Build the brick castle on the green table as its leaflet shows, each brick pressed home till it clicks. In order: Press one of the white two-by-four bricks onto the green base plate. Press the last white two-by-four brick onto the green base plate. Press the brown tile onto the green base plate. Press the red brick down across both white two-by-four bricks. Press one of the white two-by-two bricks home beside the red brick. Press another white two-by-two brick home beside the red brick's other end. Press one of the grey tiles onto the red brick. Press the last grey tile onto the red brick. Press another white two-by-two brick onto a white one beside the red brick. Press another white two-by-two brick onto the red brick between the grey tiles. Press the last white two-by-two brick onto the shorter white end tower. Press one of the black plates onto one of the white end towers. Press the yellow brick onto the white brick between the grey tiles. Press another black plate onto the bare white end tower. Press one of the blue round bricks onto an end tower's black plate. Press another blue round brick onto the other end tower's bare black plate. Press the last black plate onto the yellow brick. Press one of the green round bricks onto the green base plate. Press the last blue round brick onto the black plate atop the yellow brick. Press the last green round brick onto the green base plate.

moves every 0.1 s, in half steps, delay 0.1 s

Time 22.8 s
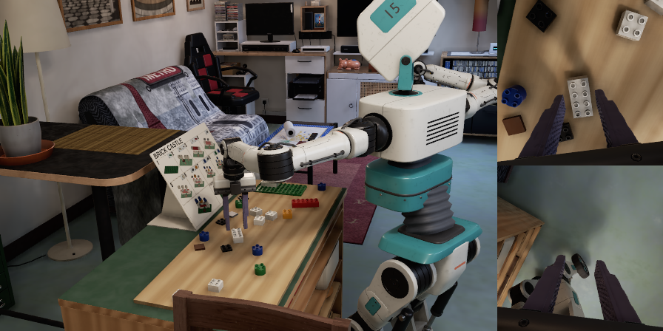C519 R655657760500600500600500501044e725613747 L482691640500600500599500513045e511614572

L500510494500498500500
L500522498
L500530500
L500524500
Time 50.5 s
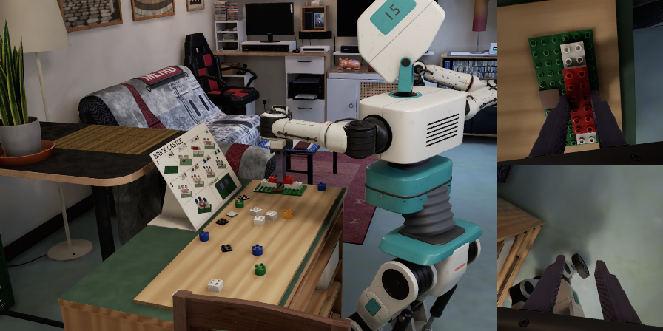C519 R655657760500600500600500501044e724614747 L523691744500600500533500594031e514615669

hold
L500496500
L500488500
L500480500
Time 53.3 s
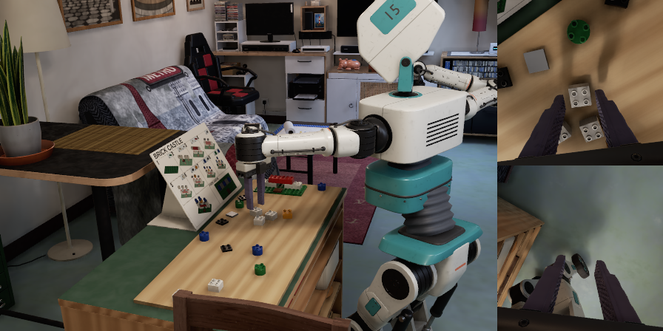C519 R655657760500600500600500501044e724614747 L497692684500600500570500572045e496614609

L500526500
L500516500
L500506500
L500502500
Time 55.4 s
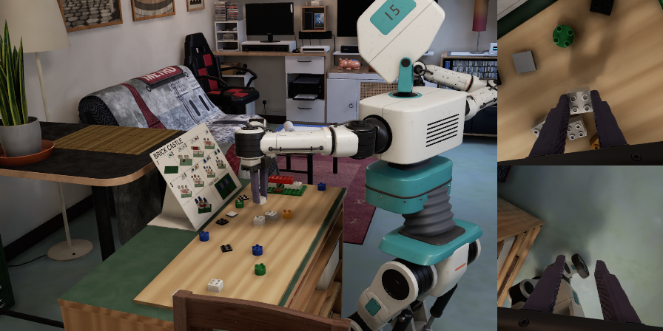C519 R655657760500600500600500501044e724614747 L503688691500600500566500575031e496612615

L564480584502480500500
L566484586502480500500
L566488588500480500500
L566490588500480500500
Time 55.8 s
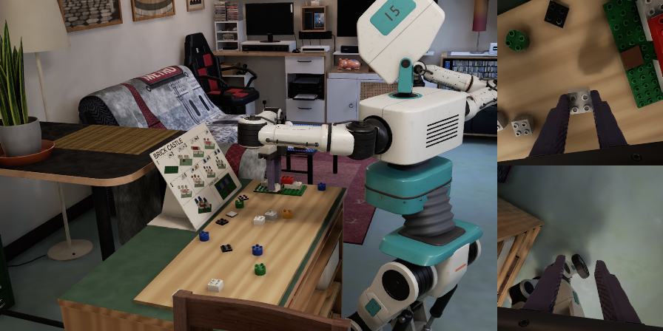C519 R655657760500600500600500501044e724614747 L517684709500600499554500584031e497610635

L566494586502480500500
L564496584502480500500
L560500582502482500500
L552504569502484500500
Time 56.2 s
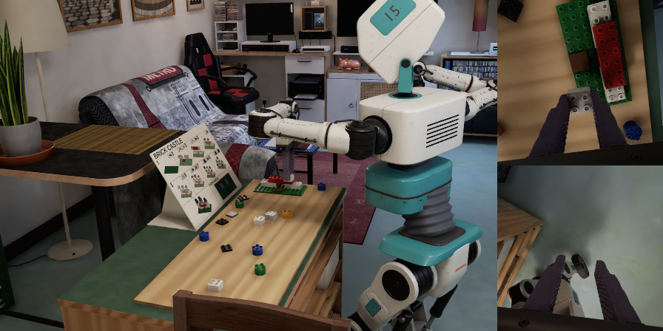C519 R655657760500600500600500501044e724614747 L531682729500600499540501592031e505610656

L537508549502488500500
L521510529502494500500
L508508514
L502506504
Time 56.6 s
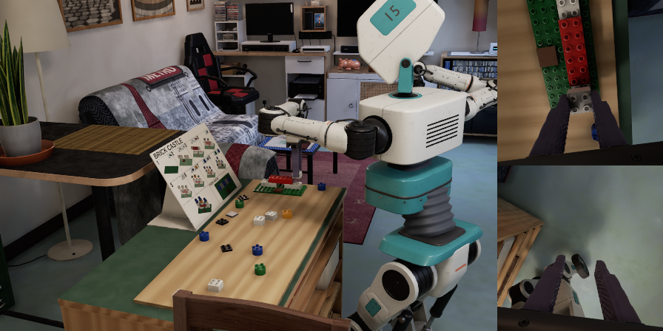C519 R655657760500600500600500501044e724614747 L539684738500600499533500594031e513611668

hold
L500500500
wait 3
L500504500
L500508500500498500500
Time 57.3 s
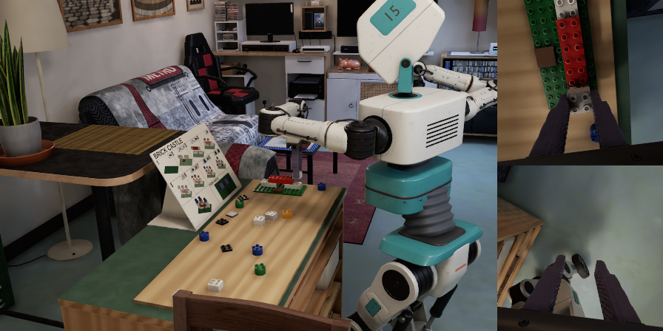C519 R655657760500600500600500501044e724614747 L539685738500600500533500594031e513612668

L500514500
L500518500
L500518500
L498514500
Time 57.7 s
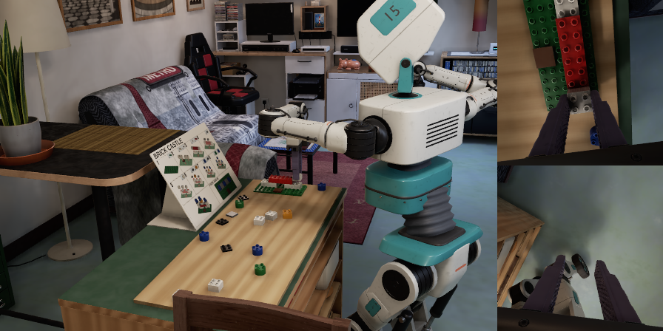C519 R655657760500600500600500501044e724614747 L539687738500600500533500595031e513613668

L498512500
L500512500
L500512500
L500514500
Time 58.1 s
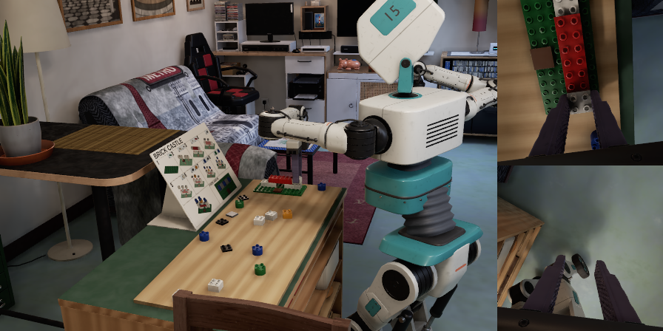C519 R655657760500600500600500501044e724614747 L538690738500600500533500595031e513614668

L500518500
L500520500
L500516500
hold
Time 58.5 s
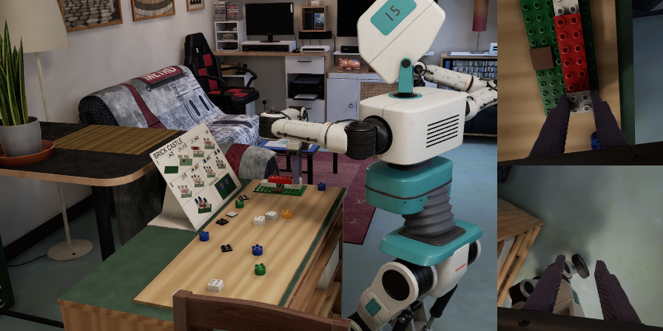C519 R655657760500600500600500501044e724614747 L538691738500600500533500595031e513615668

L500510500
L500502500
hold
hold
hold
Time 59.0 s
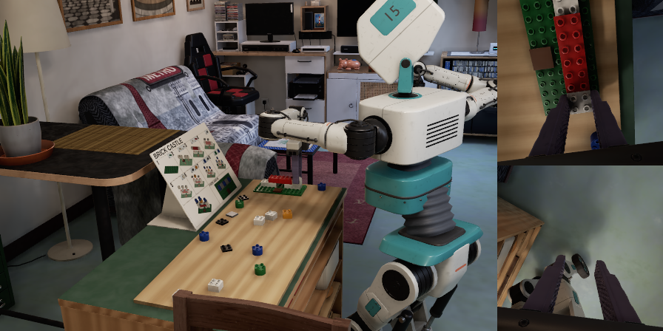C519 R655657760500600500600500501044e724614747 L538691739500600500533500595031e513615668

L500502500500500500510
hold
hold
hold
hold
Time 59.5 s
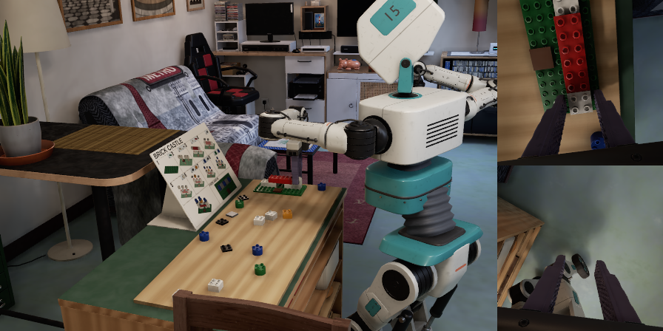C519 R655657760500600500600500501044e724614747 L538691739500600500533500595041e513615668

hold
L502494500
L500488500
L500482500
L498478498
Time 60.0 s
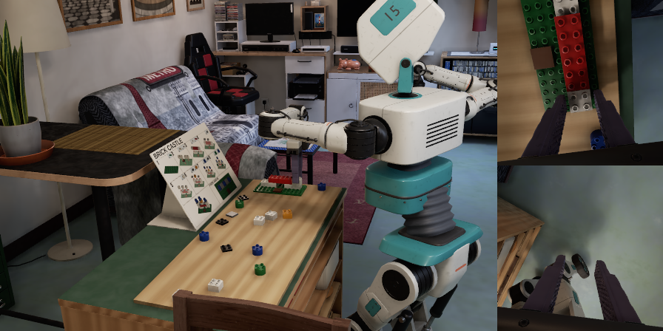C519 R655657760500600500600500501044e724614747 L538689738500600500533500595041e513614668

L494478486500502500500
L485480466500504500500
L472486441500506500500
L462492415500508500500e452488423
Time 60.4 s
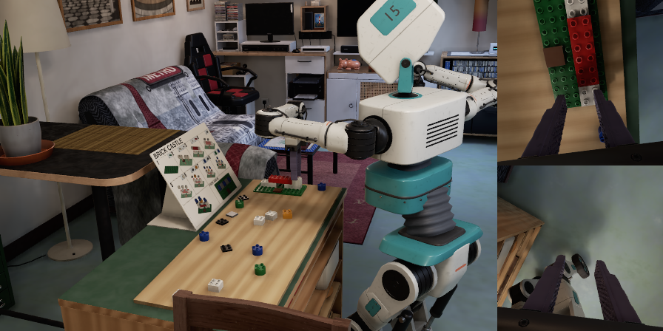C519 R655657760500600500600500501044e724614747 L536685733500600500535500594041e510612665

L455498399498510500500e449486403
L451504393498510500500
L451510391498510498500
L451512389498510498500
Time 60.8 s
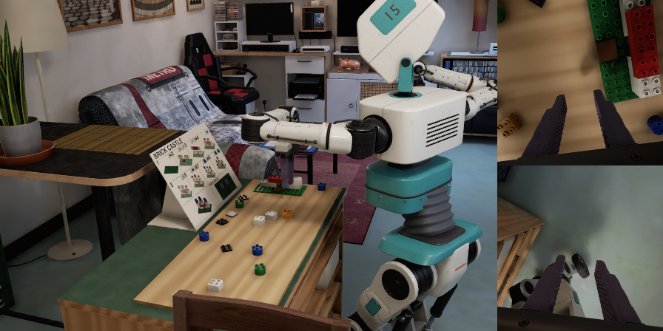C519 R655657760500600500600500501044e724614747 L526685711500600501541499591041e500610644

L453516389498510500500
L453518391498510500500
L455516397498510500500
L460514411498508500500
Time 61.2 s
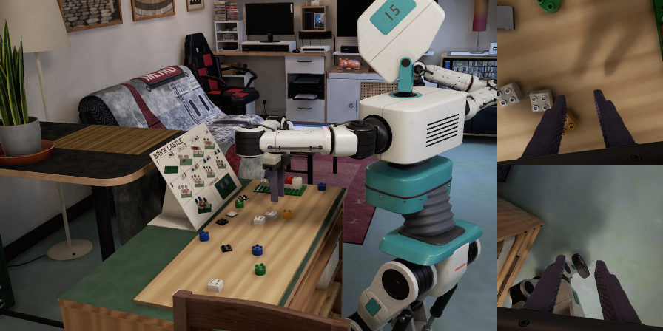C519 R655657760500600500600500501044e724614747 L516688687500600501548499588041e495612618

L472512435498506500500
L483508462498504500500
L492506484
hold
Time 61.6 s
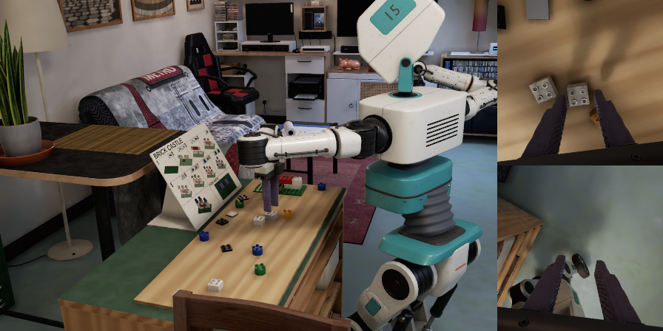C519 R655657760500600500600500501044e724614747 L510690675500600501552499586041e497614601

hold
hold
L500508500
L498518498
L498526498
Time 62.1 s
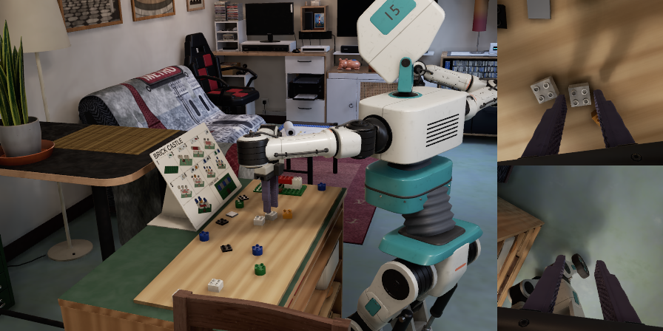C519 R655657760500600500600500501044e724614747 L510691675500600500552500586041e497614601

L500528500e498500506
L500522502
L500510502
hold
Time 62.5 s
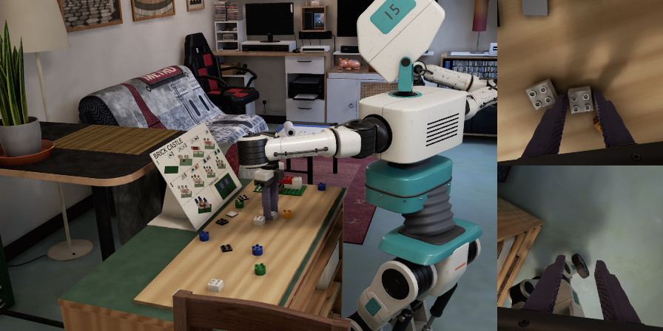C519 R655657760500600500600500501044e724613747 L510697675500600500552500586041e497614602

hold
L500500500
hold
L500500500500500500460
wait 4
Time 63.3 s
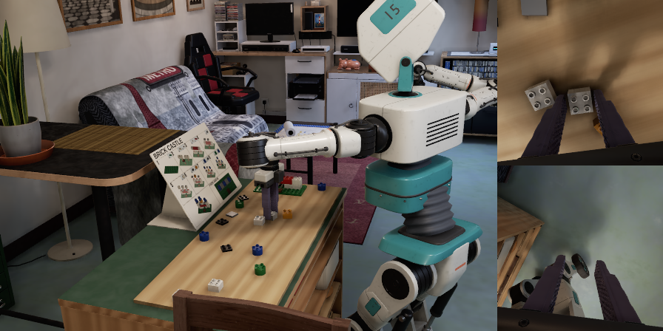C519 R655657760500600500600500501044e724613747 L510697675500600500552500586033e497615602

hold
hold
L500492500
L500482500
L500474502
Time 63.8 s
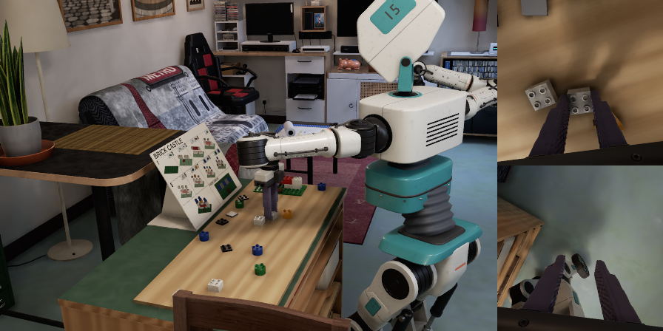C519 R655657760500600500600500501044e724613747 L510696675500600500552500586031e497614602

L500470506
L499470526
L497474550498496500500
L498476578498492500500
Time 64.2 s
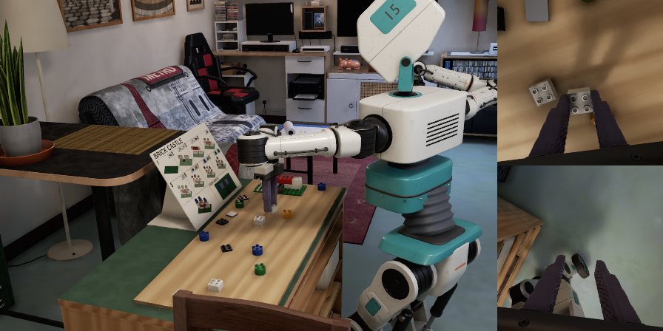C519 R655657760500600500600500501044e724613747 L510690677500600500552500586031e497613604

L497478602500492500500
L497480614502492500500
L497482618502490500500e511486612
L495486620502490502500
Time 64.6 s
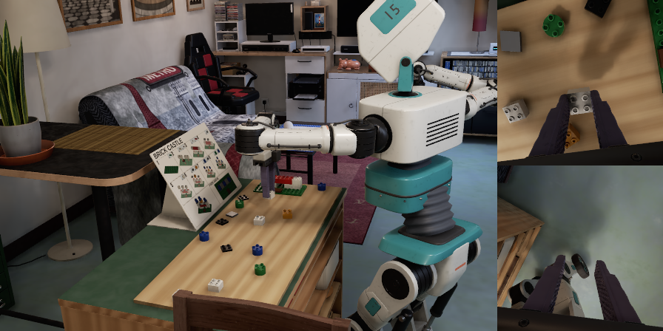C519 R655657760500600500600500501044e724613747 L509685698501600499547501589031e496611625

L495488620502490502500
L497492620502490502500
L495496618502490502500
L495500612502492502500
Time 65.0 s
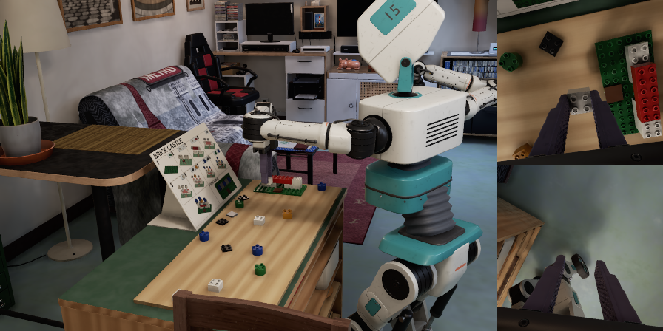C519 R655657760500600500600500501044e724614747 L509682724501600499539501592031e502610651

L495504604504492502500
L494508578504494502500
L495510550502496502500
L497510526
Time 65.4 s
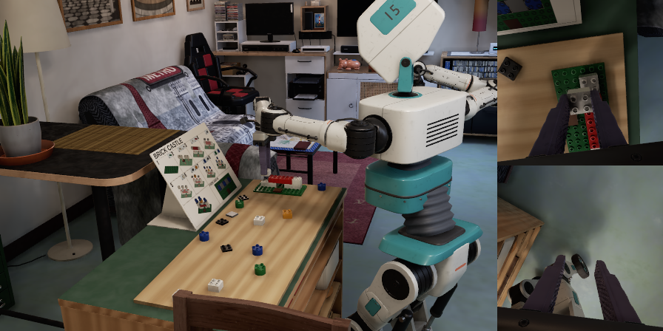C519 R655657760500600500600500501044e724614747 L508683746501600499534500594031e517612672

L496508508
hold
L498502500
hold
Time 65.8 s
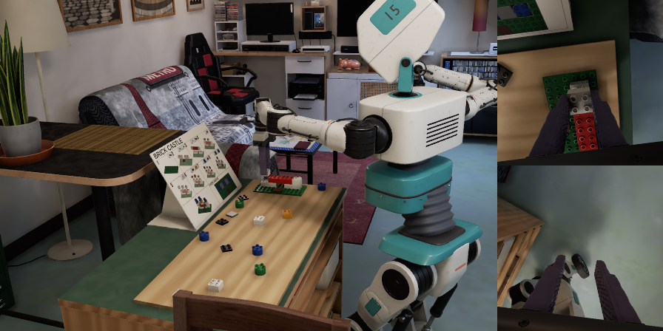C519 R655657760500600500600500501044e724614747 L508684749500600500533500594031e520613675

hold
hold
L500502500
L500506500
L500514500
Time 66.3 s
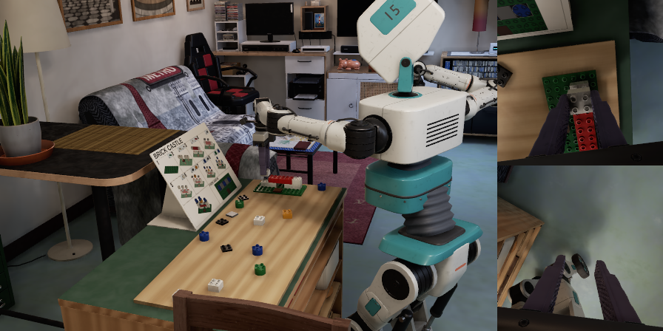C519 R655657760500600500600500501044e724614747 L508685749500600500533500594031e520613675

L502518500
L502518500
L500516500
L500512500
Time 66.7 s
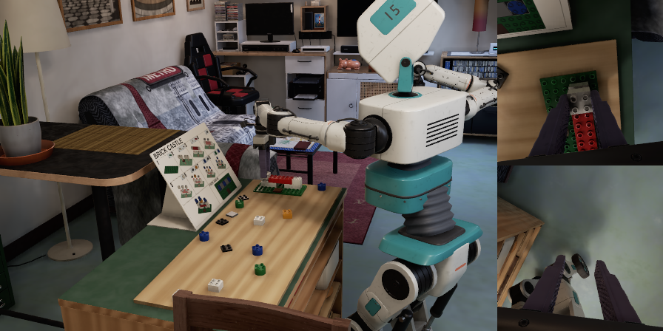C519 R655657760500600500600500501044e724614747 L508688749500600500533500594031e520615676

L500510500
L500512500
L500516500
L500518500
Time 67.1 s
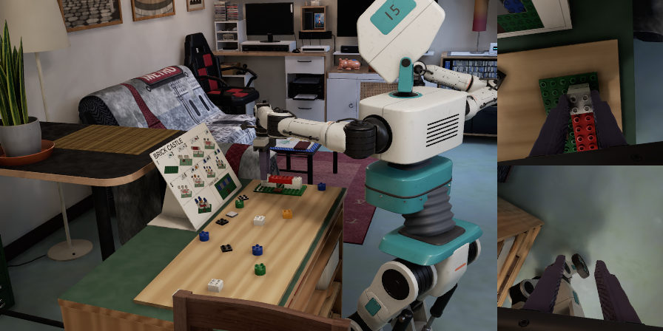C519 R655657760500600500600500501044e724614747 L508690749500600500533500594031e520616676

L500518500500500500500
hold
hold
L500510500
L500504500
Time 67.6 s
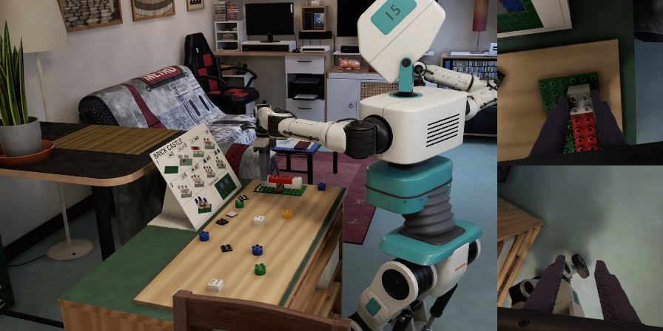C519 R655657760500600500600500501044e724614747 L508691749500600500533500594031e520617676

L500502500
hold
hold
L500502500500500500514
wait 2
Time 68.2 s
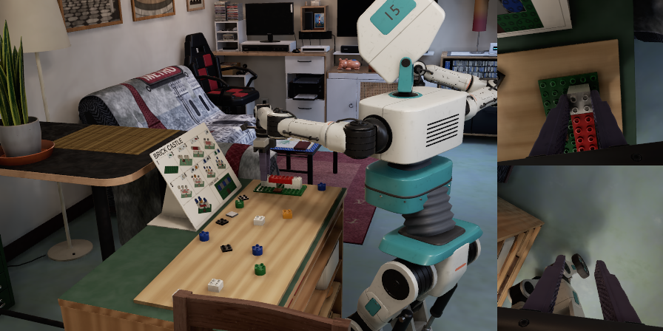C519 R655657760500600500600500501044e724614747 L508691749500600500533500594031e520616676

hold
hold
hold
L498490498
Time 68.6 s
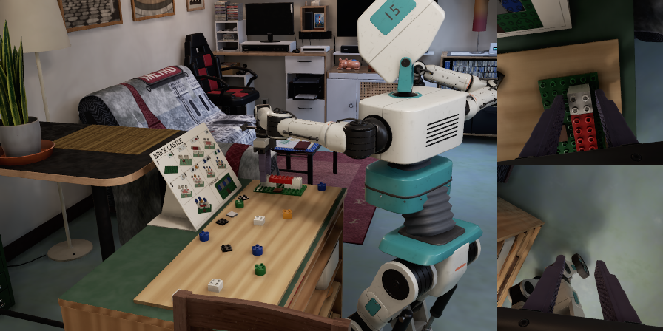C519 R655657760500600500600500501044e724614747 L508691749500600500533500594045e520617676

L498474498
L494468486500502500500
L483474464500506500500
L468484439500510500500
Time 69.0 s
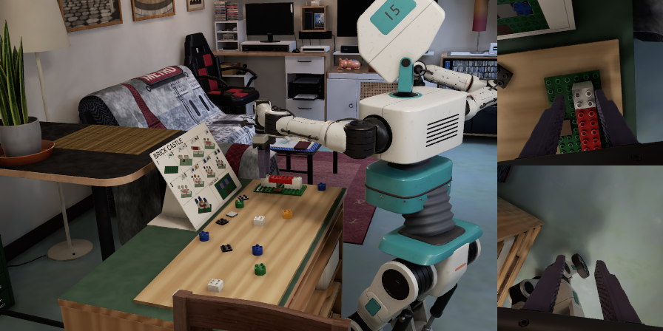C519 R655657760500600500600500501044e724614747 L507686747500600500534500594045e518614674

L456492413500514500500
L449498397500516500500
L447504389500518498500
L447510389498518498500
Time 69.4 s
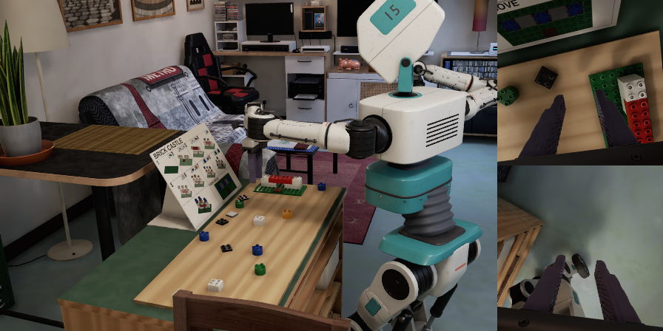C519 R655657760500600500600500501044e724614747 L497684727499600501544500590045e505612655

L447514389498518498500
L445516389498518498500
L445516387498518500500
L451516395498516500500e492502410
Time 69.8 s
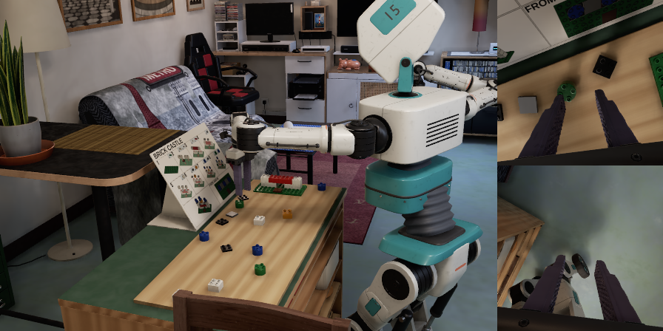C519 R655657760500600500600500501044e724614747 L485687703500600501556500583045e496613631

L458514409498514498500e498500426
L466512433498512498500e501502448
L481508462e501504472
L492504484500502500500e502500488
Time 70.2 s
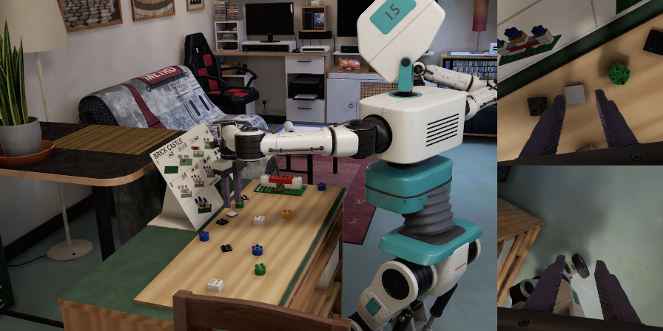C519 R655657760500600500600500501044e724614747 L477690685500600500564500576045e496613614

hold
L500500498
hold
hold
L500510500
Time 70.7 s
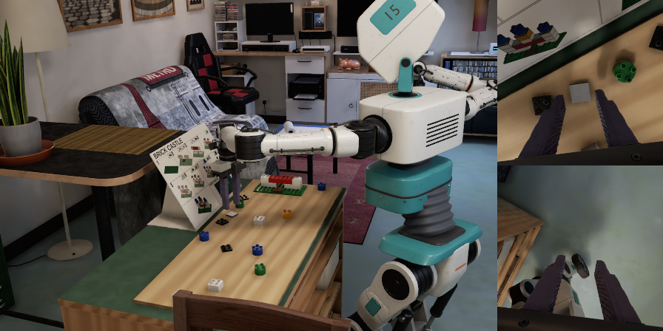C519 R655657760500600500600500501044e724614747 L476690684500600500565500576045e496613612

L500520500
L500530500
L500534502
L500528500
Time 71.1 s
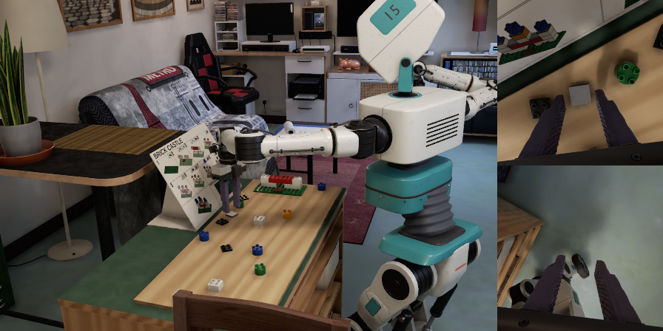C519 R655657760500600500600500501044e724614747 L476694684500600500565500576045e496615612

L500514500
L500504500
hold
hold
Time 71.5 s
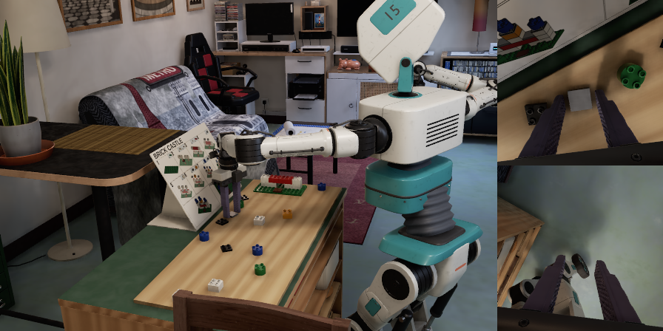C519 R655657760500600500600500501044e724614747 L476698684500600500565500576045e496616613

L500500500500500500460
L500500500500500500460
L500500500500500500460
hold
L500500500500500500490
L500500500500500500490
L500496500500500500490
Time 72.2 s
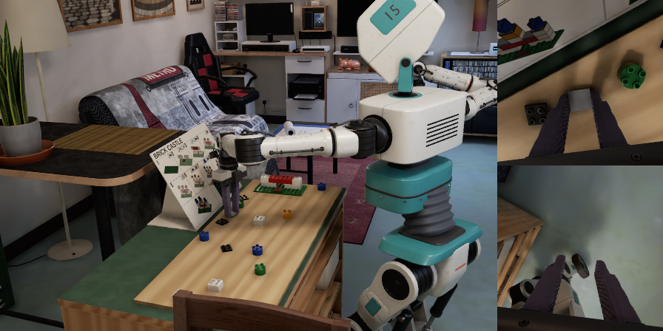C519 R655657760500600500600500501044e724614747 L476698684500600500565500576031e496616613

L500486500
L500476500
L502472502500498500500
L508472516500496500500
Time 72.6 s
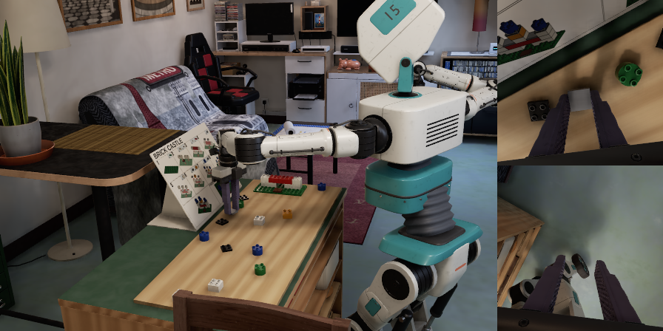C519 R655657760500600500600500501044e724614747 L476695684500600500565500576031e496615613

L521472533498494500500
L538474559498490500500
L554478585500488500500
L563480600500484500500
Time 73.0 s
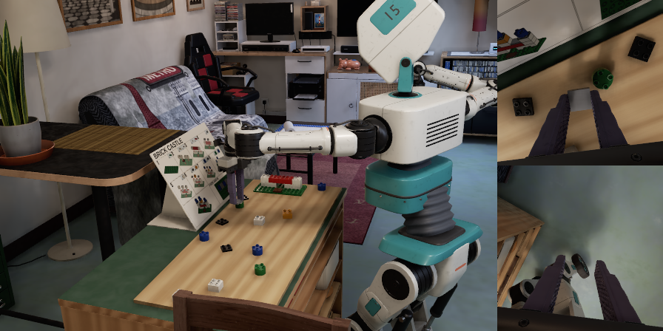C519 R655657760500600500600500501044e724614747 L482689694500600500560500580031e495613619

L565482604500482500500e515484596
Re502500498 L567486604502484500500e521488597
L567486604502484502500
L567492604502482502500
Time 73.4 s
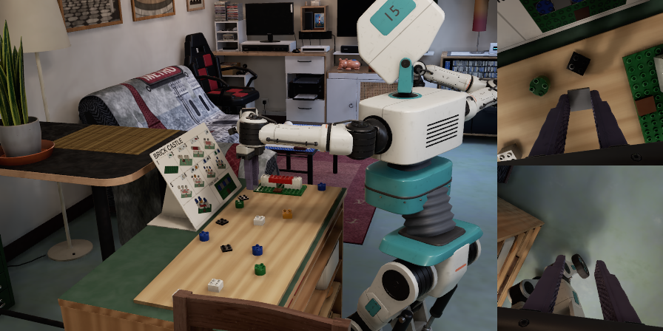C519 R655656760500600500600500501044e724614747 L497685717500600500549500587031e498611640

L567496604502482500500
L563496598502484500500
L554496587502486500500
L540500565502490500500
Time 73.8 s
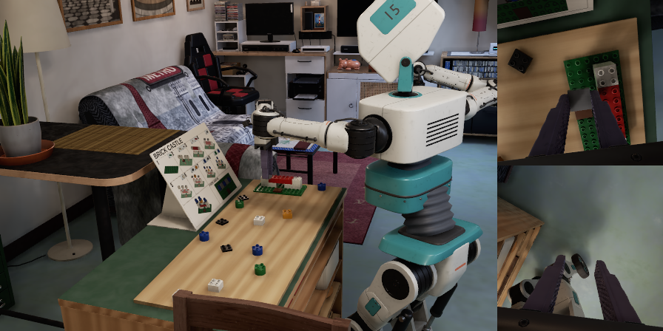C519 R655657760500600500600500501044e724614747 L511684739500600500537500593031e509612662

L523504537
L508504516502498502500
L502502504
L500500500500500500500
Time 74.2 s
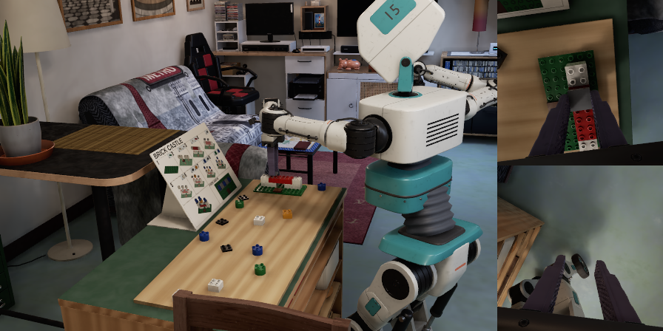C519 R655657760500600500600500501044e724614747 L516684746500600500534500594031e516612671

hold
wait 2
L500502500
L498504502
L498506502
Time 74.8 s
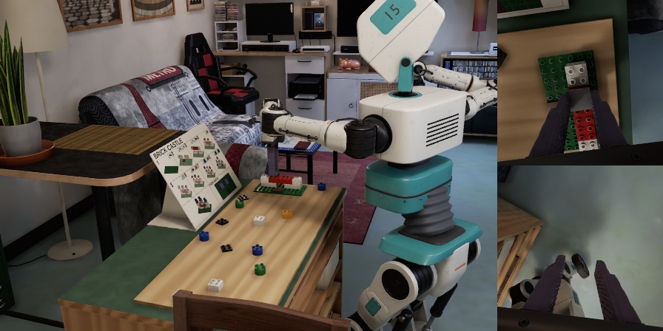C519 R655657760500600500600500501044e724614747 L516684746500600500534500594031e516613671

L500508500
L502508500
L500508500
L500510500
